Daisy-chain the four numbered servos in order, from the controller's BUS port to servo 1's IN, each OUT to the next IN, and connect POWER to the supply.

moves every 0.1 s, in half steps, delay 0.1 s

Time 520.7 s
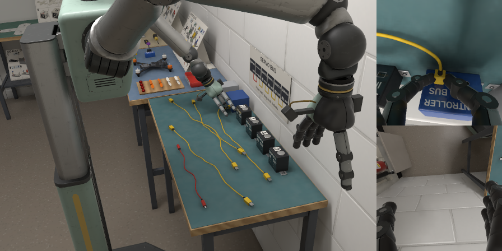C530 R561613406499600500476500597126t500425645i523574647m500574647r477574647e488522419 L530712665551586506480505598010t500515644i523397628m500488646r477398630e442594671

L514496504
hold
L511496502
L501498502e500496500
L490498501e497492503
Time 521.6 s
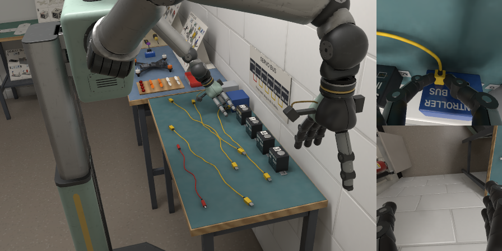C530 R562613406499600499477500597126t500425645i523574647m500574647r477574647e488523419 L529712665552585506480505598010t500515644i523397628m500488646r477398630e442593671

L496498501t500488495m500519491
L499498503t500496499m500507498r500499499
Lt500501500m500499500r500499500
L498498501
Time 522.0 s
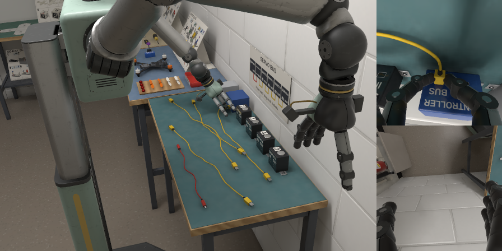C530 R562613406499600500476500597126t500425645i523574647m500574647r477574647e488523419 L529712665552585506480505598011t500516645i523397628m500486647r477398630e442593671

L498500501t500501500
L498498501t500501499m500500499r500500501
L487482498t500502499m500499499r500499500
L478466491t500502500
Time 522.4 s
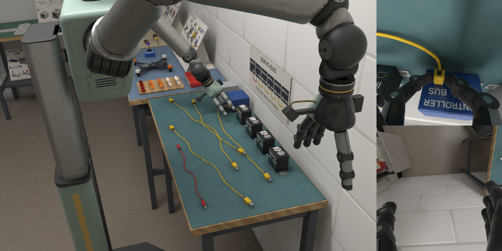C530 R562613406499600500476500597126t500425645i523574647m500574647r477574647e488523419 L529712665552585506480505598015t500517644i523397628m500484646r477398629e441593671

L479464465499500498500
L489470432501500496500m500498501
L504484408501498496500i500501501
L518494399501498496500e542512486
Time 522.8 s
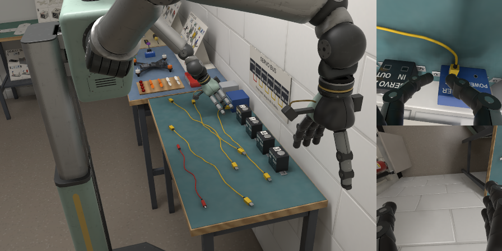C530 R561613406499600499476500597126t500425645i523574647m500574647r477574647e488523419 L526705655553584506480505598018t500519645i523397628m500483646r477398630e436590673

L524500392501500496500t500501500e554518479
L524500392501500496500e557526474
L521500395501498496500e556526472
L523498395502498493500e562528466
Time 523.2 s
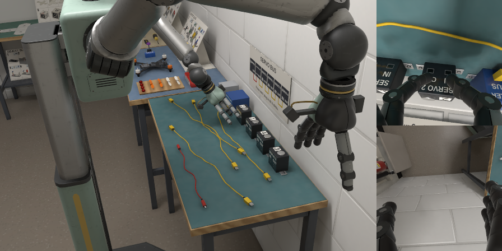C530 R562613406499600500476500597126t500425645i523574647m500574647r477574647e488523419 L532705632556583507479505598019t500519645i523398629m500483647r477398629e446594669

L523500395502498493500e563528461
L522500393e562534453
L523500395501500496500e561534449
L523500395500500494500e560538441
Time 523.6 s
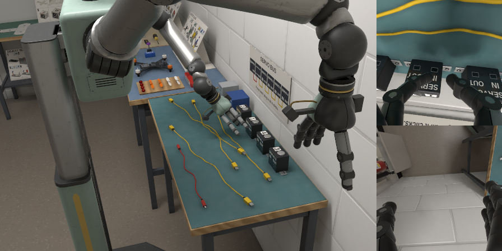C530 R562613406499600500476500597126t500425645i523574647m500574647r477574647e488522419 L537705609559580509478505597019t500519645i523398629m500483647r477398629e460601661

L526498396500498494500e556540436
L524498397501498496500e552542431
L523500395502498495500e549544426
L523500395502498493500e543542422
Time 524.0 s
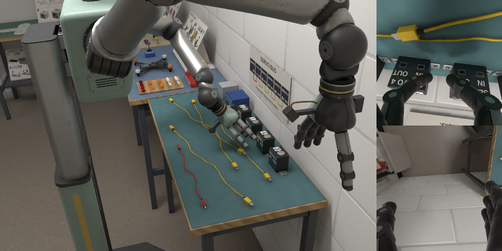C530 R562613406499600500476500597126t500425645i523574647m500574647r477574647e488523419 L544705585562578510477505597019t500519645i523398629m500483647r477398629e472609647

L522500397e538540419
L522500397501500496500
L524498397500500494500
L523498395500498494500
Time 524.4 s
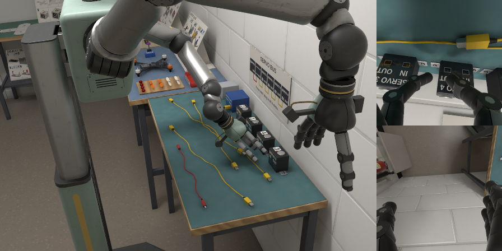C530 R562613406499600500476500597126t500425645i523574647m500574647r477574647e488523419 L550706562565575511477505597019t500519645i523398629m500483647r477398629e480618630

L524498397502498495500
L522500397502500495500
L519498402500500494500
L517498414e514504406
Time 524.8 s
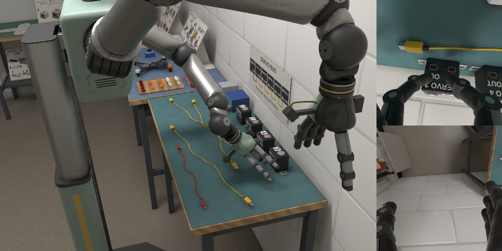C530 R562613406499600500476500597126t500425645i523574647m500574647r477574647e488522419 L555706539568573513476505597019t500519645i523398629m500483647r477398629e485625609

L514498432501500496500e511498422
L510498450e506498439
L504496475
hold
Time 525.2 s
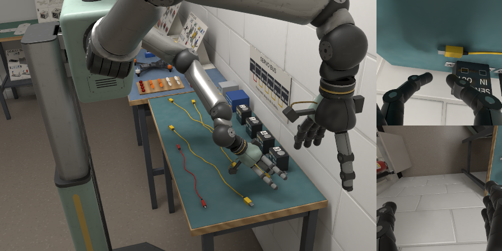C530 R562613406499600500476500597126t500425645i523574647m500574647r477574647e488522419 L559706526569571514476505597019t500519645i523398629m500483647r477398629e488625592

hold
hold
hold
L507512519t500497500m500504500
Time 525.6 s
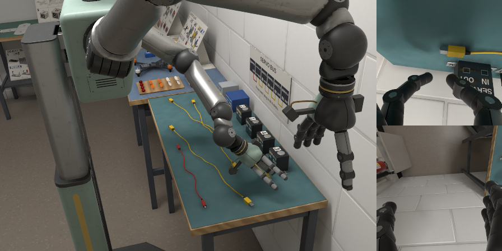C530 R562613406499600500476500597126t500425645i523574647m500574647r477574647e488522419 L559706526569571513476505597019t500519645i523398629m500483647r477398629e488625591

L513524538t500496500m500505500
L513532538m500505500
L509534526t500496501
L502530512t500493498i500502502m500513495r500502501
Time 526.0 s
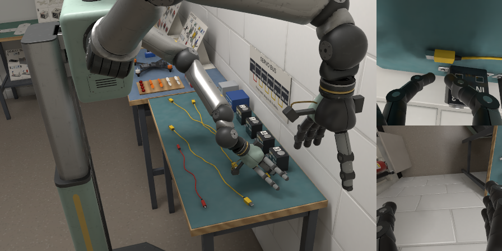C530 R562613406499600500476500597126t500425645i523574647m500574647r477574647e488522419 L562712532569571514476505597012t500516645i523398629m500487647r477398629e488625593

L495524504t500499500i500499500m500501500r500500499
L482514498t500499500r500499499
L470504493
L463498492
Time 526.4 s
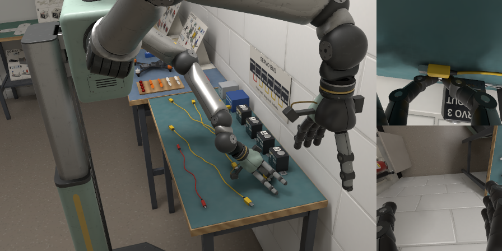C530 R562613406499600500476500597126t500425645i523574647m500574647r477574647e488522419 L560716532569571513476505597006t500514644i523398629m500490646r477398629e487626592

L459498493
L459496493
L461492492
L473480495
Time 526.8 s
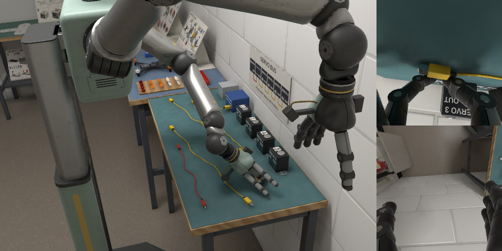C530 R562613406499600500476500597126t500425645i523574647m500574647r477574647e488522419 L552716530569571513476505597007t500514645i523399630m500489647r477397629e485628594

L485468499
L494460500
L496460501
L499474503
